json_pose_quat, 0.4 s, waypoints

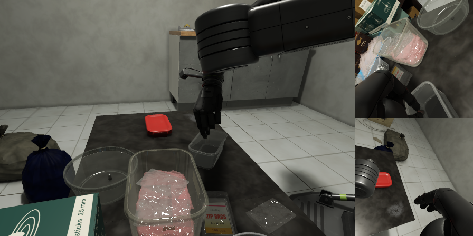R 465 -52 848, 0 0 -100, 100 0 0, 96, tips 15 -12 123, 21 106 124, 4 106 125, -13 107 122, -28 104 102. L 493 182 593, -18 -2 -98, 13 -99 0, 0, tips 15 -37 124, 16 -56 126, 6 -44 71, -10 -41 64, -22 -39 58. Camera 272 701 875, 49 -78 -39, -84 -54 2
{"right": {"position": [0.465, -0.052, 0.848], "rotation": [0.000, -0.707, -0.707, 0.001], "gripper": 0.096, "thumb": [0.015, -0.012, 0.123], "index": [0.021, 0.106, 0.124], "middle": [0.004, 0.106, 0.125], "ring": [-0.013, 0.107, 0.122], "little": [-0.028, 0.104, 0.102]}, "left": {"position": [0.493, 0.182, 0.593], "rotation": [0.004, 0.994, 0.063, -0.089], "gripper": 0.000, "thumb": [0.015, -0.037, 0.124], "index": [0.016, -0.056, 0.126], "middle": [0.006, -0.044, 0.071], "ring": [-0.010, -0.041, 0.064], "little": [-0.022, -0.039, 0.058]}}

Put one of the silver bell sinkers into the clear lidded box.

{"left": {"position": [0.495, 0.183, 0.546], "thumb": [0.015, -0.040, 0.124], "index": [0.016, -0.053, 0.125], "little": [-0.021, -0.039, 0.058]}}
